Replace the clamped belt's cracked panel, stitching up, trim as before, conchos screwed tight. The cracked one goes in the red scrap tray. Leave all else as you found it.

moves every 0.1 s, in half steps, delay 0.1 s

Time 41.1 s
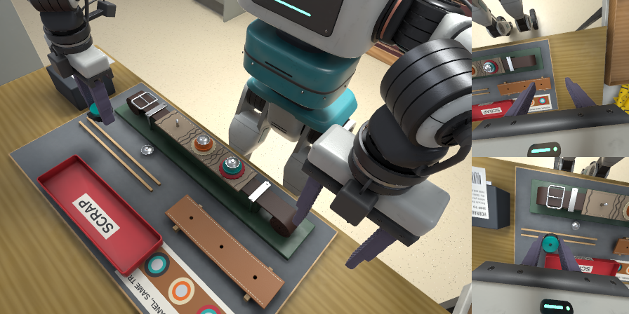C553 R435631370501600501574500433039e429559444 L540603293500600500574500433078e610557309

R493586500
R502562501
R502538501499500502526
R500516500
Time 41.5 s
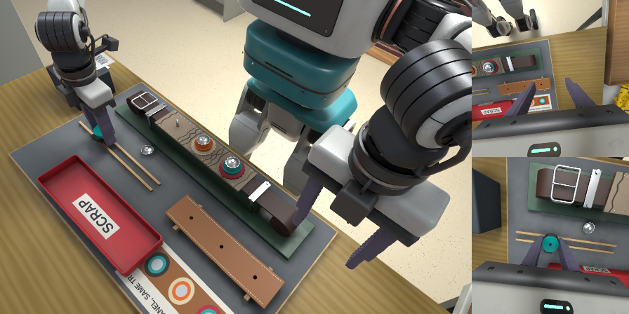C553 R434644370500600500574500433039e428564444 L540603293500600500574500433078e610557309

hold
hold
hold
hold
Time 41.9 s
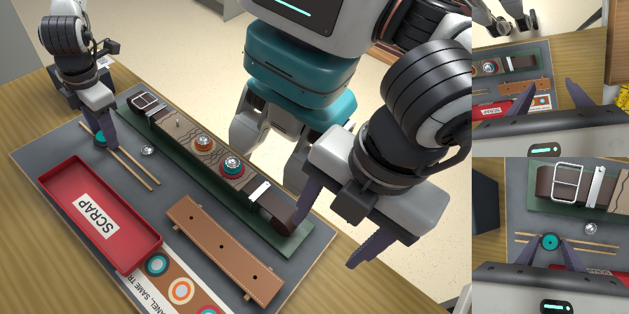C553 R433646370500600500574500433065e428565444 L540603293500600500574500433078e610557309

hold
hold
R500486500
R500470500500502500500
R500450500500510500500
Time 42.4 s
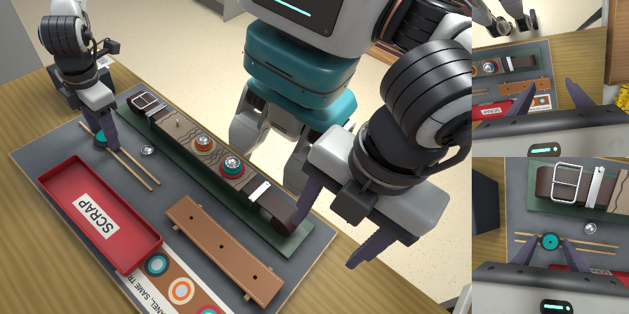C553 R434645370500600500574500433065e428564444 L540603293500600500574500433078e610557309

R500436500500520500500
R503426499500528500500
R505424499500532500475
R519436495500536500500
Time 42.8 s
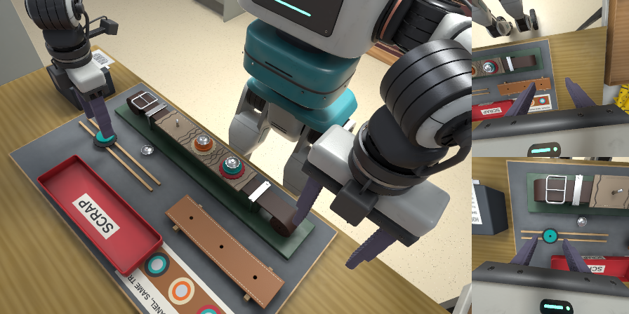C553 R434629370500600500562500421065e429557445 L540603293500600500574500433078e610557309

R534452490500536500500e510468487
R552472487501536498500
R568488485501536498500
R576498483500536500500
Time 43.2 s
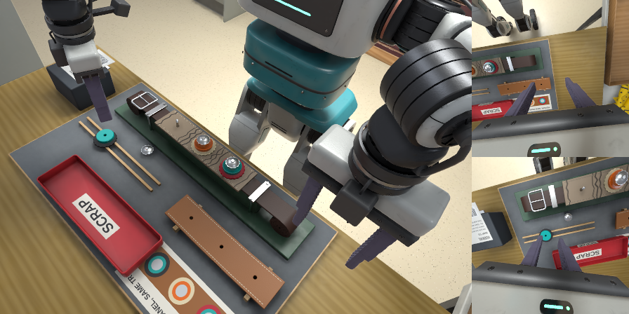C553 R441621368500600500541500409040e431553443 L540603293500600500574500433078e610557309

R581500481500536500500
R581500481500536500500
R580500480498536499500
R580500480498536499500e524480461
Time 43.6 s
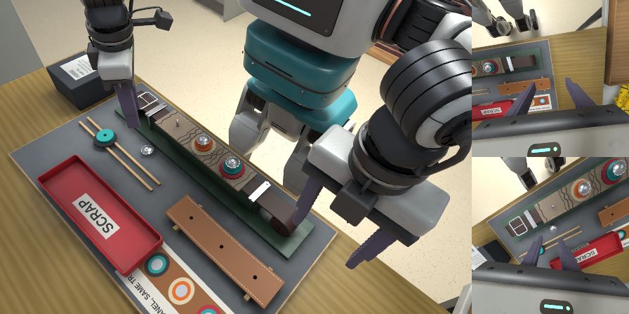C553 R458620364499600500515500401040e434550435 L540603293500600500574500433078e610557309

R581500481501536498500
R581500481501536498500
R580500480498536499500
R578500484498536499500
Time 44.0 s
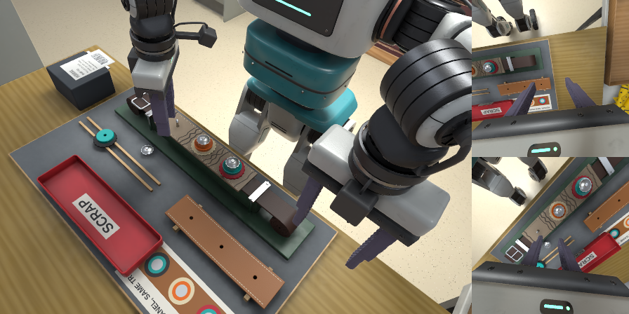C553 R478620360500600500485500401040e442546423 L540603293500600500574500433078e610557309

R572500485498532499500
R552500487500524500500
R531500491500514500500
R516500496501508498500
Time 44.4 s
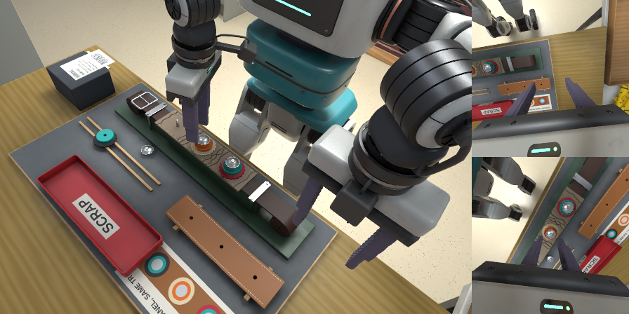C553 R491620357499600500465500406040e448544416 L540603293500600500574500433078e610557309

hold
hold
R500500500
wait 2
R500500500499534502500e505486503
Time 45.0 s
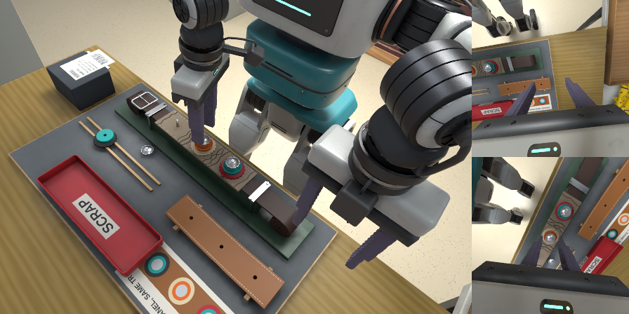C553 R493620356500600500462500407040e448544416 L540603293500600500574500433078e610557309

R500500500499570502500
R500500500500582500500
R500500500500584500500
R498500499498584499500
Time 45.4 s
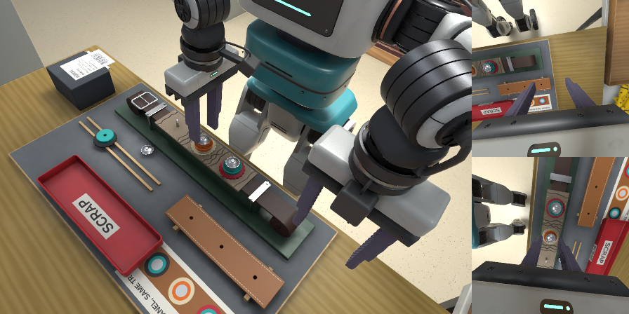C553 R493620356500600500429500430040e449541416 L540603293500600500574500433078e610557309

R500502500498578499500e510478503
R500516500500548500500
R500528500
R500532500
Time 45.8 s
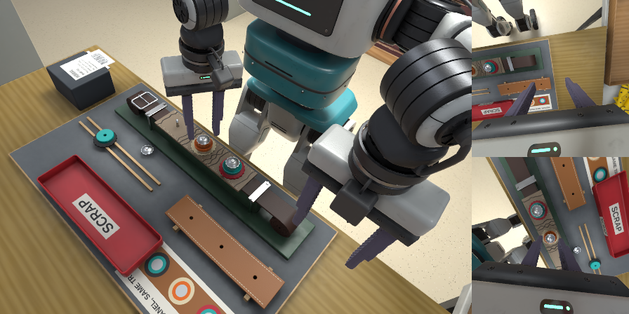C553 R493622356500600500403500475040e451538416 L540603293500600500574500433078e610557309

R500526500
R500514500
hold
hold
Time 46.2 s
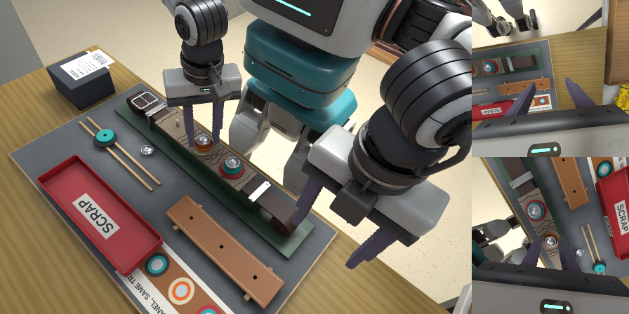C553 R493627356500600500403500476040e451540415 L540603293500600500574500433078e610557309

R500500500500500500479
hold
hold
hold
hold
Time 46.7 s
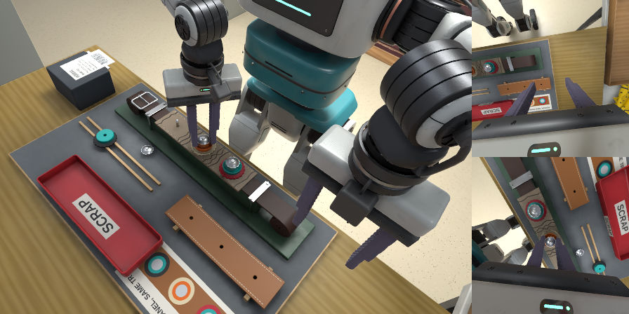C553 R493627356500600500403500476026e450540415 L540603293500600500574500433078e610557309

hold
R500500500500494500500
R500500500500456500500
R500500500500416500500
R500500500500398500500
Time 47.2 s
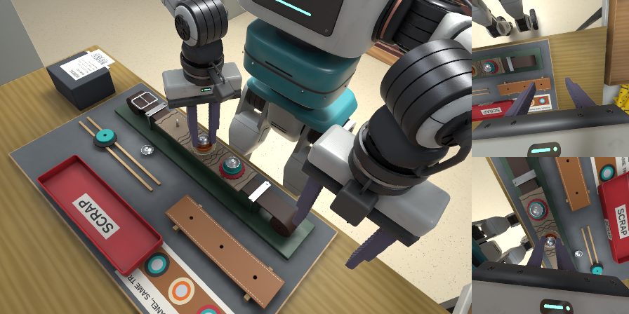C553 R493627356500600500407500463026e450541415 L540603293500600500574500433078e610557309

R500500500500394500500
R500500500500394500500e493516500
R500500500500394500500
R500500500500394500500
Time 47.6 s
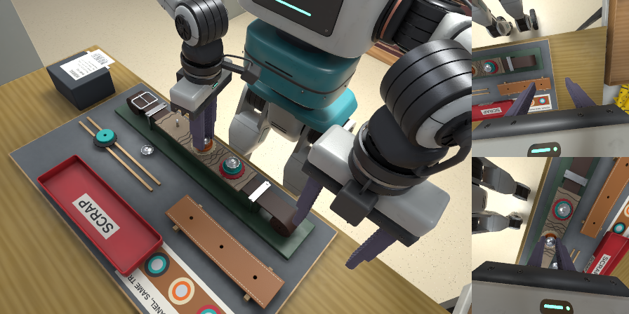C553 R493627356500600500469500405026e447547415 L540603293500600500574500433078e610557309

R500500500500394500500
R500500500500394500500
R500500500500396500500e497514498
R500500500500396500500
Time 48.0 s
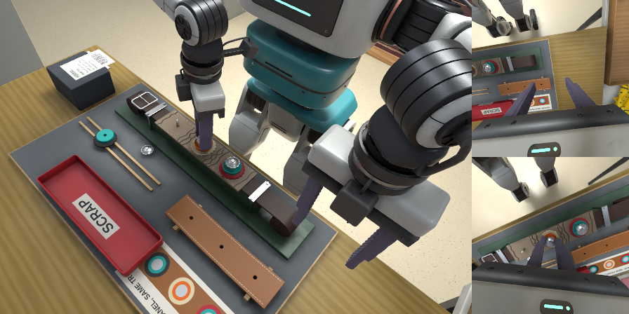C553 R493627356500600500538500407026e446550415 L540603293500600500574500433078e610557309

R500500500500394500500
R501500498500394500500
R501500498500394500500e499510497
R501500498500394500500
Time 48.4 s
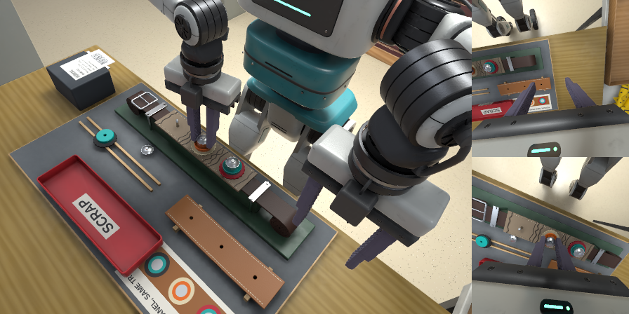C553 R493627356500600500592500462026e445554414 L540603293500600500574500433078e610557309

R501500498500402500510
R501500498500438500509
hold
R501500498500496500500
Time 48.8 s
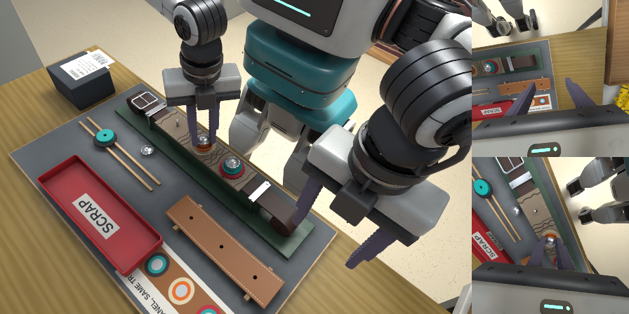C553 R493627356500600500596500527035e445556414 L540603293500600500574500433078e610557309

hold
hold
hold
hold
R500500500500546500500
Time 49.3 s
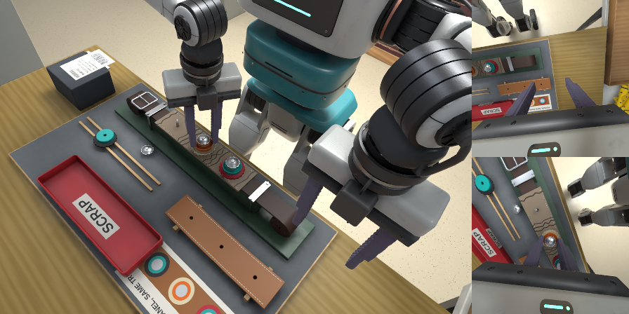C553 R493627356500600500596500528035e445556414 L540603293500600500574500433078e610557309

R500500500500594500500
R500500500500610500500e503480502
R500500500500610500500
R500500500500612500500
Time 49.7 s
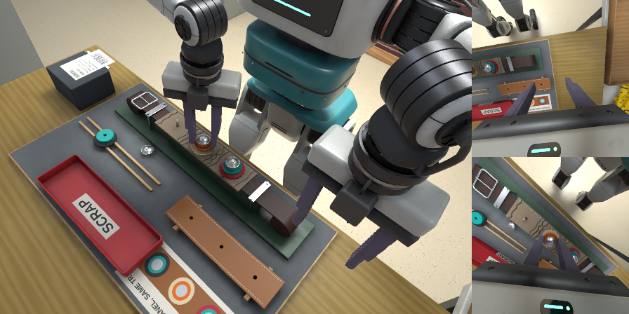C553 R493627356500600500597500474035e445554414 L540603293500600500574500433078e610557309

R500500500500612500500
R500500500500610500500e505480503
R500500500500610500500
R500500500500612500500
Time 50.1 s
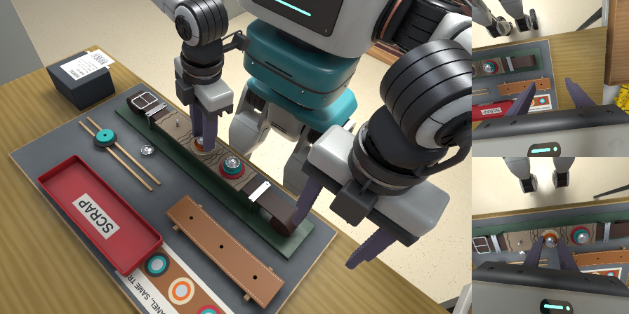C553 R493627356500600500545500411035e446550414 L540603293500600500574500433078e610557309

R500500500500612500500
R500500500500610500500e508478502
R500500500498610499500
R500500500498612499500
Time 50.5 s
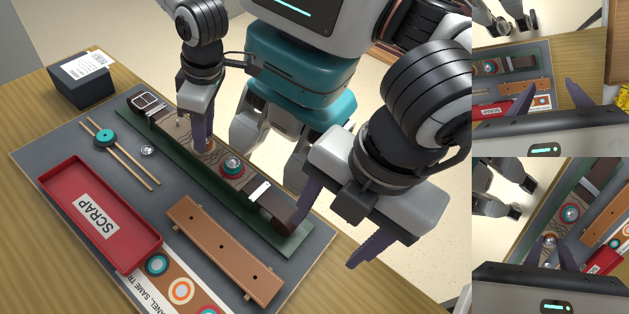C553 R493627356500600500464500407035e448546415 L540603293500600500574500433078e610557309

R500500500500612500500
R500500500500610500500e514472499
R500500500500610500500
R502500501500612500500
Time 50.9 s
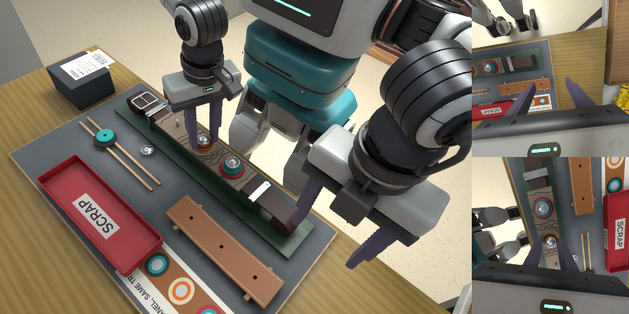C553 R493627356500600500407500464035e450541415 L540603293500600500574500433078e610557309

R500500500500612500500
R498500499500610500500
R499500502500610500500e522468502
R502500501500610500500
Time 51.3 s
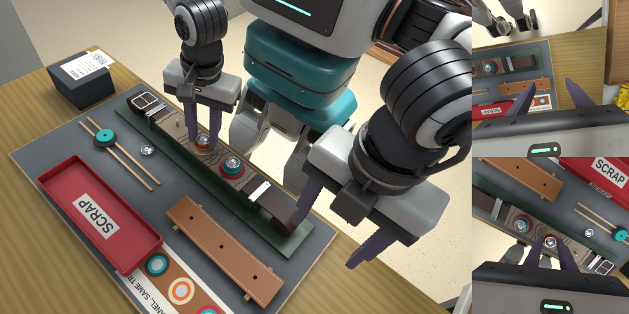C553 R493627356500600500411500545035e453536415 L540603293500600500574500433078e610557309

R502500501500612500500
R500500500500612500500
R500500500500610500500
R500498500500610500500
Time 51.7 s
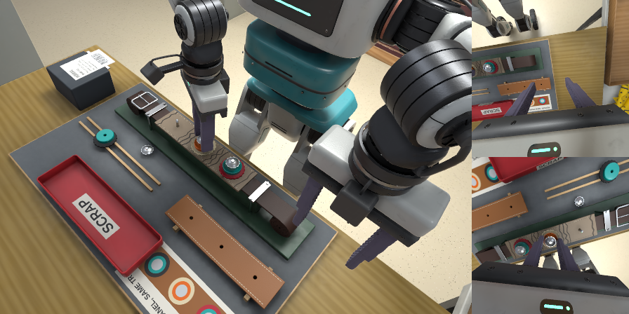C553 R493627356500600500474500596035e458529416 L540603293500600500574500433078e610557309

R500498500502604501500
R500500500502564501500
R500500500500522500500
hold
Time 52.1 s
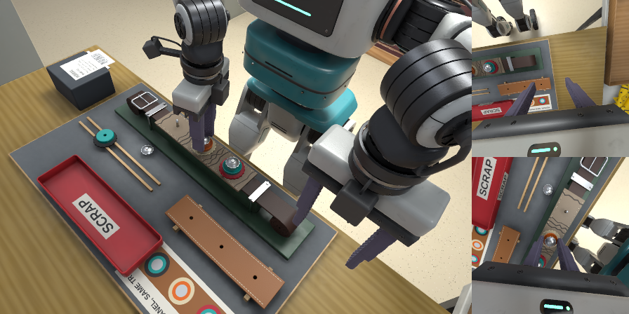C553 R493627356500600501541500591035e464524415 L540603293500600500574500433078e610557309

R500500500500500500484
hold
hold
hold
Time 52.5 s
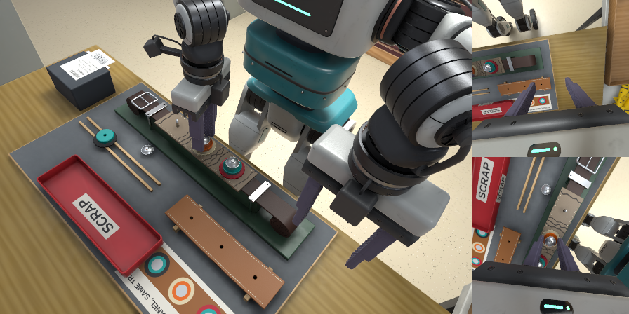C553 R493627356500600500543500590035e464524416 L540603293500600500574500433078e610557309

hold
hold
hold
hold
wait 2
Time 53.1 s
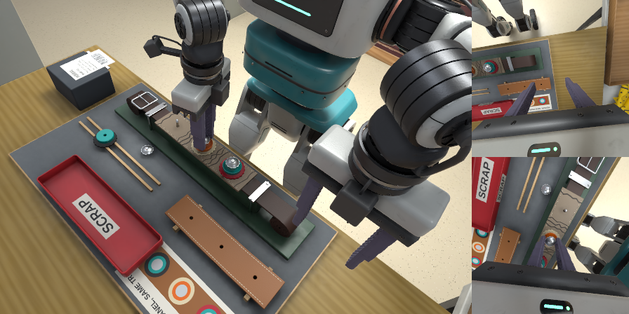C553 R493627356500600500542500591026e464524415 L540603293500600500574500433078e610557309

R500500500500492500500
R500500500500454500500
R500500500500412500500
R500500500500392500500
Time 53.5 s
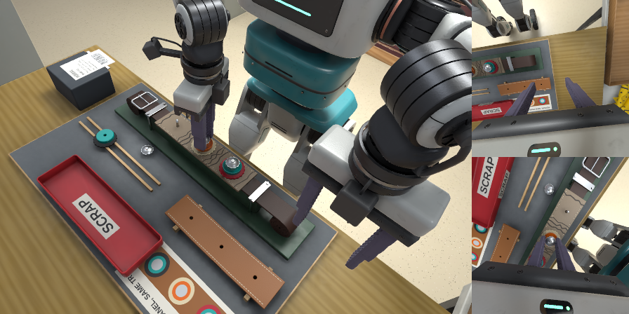C553 R493627356500600500529500596026e462525415 L540603293500600500574500433078e610557309

R500500500500390500500
R498500499500390500500e476526502
R498500499501390498500
R498500499501388498500
